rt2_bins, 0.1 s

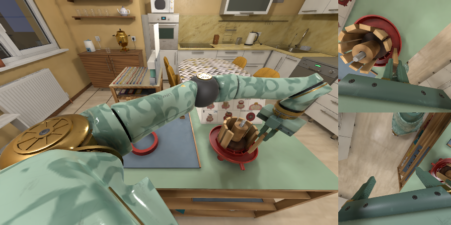R 390 -271 378, 0 0 -100, 0 100 0, 110. L 607 38 199, 0 0 -100, -21 -98 0, 11. Base. Head 50 40. Camera 133 65 563, 49 59 -64, 76 -64 0

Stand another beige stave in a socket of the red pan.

0 128 128 128 128 128 128 0 129 132 126 128 128 128 255 128 128 128 128 128
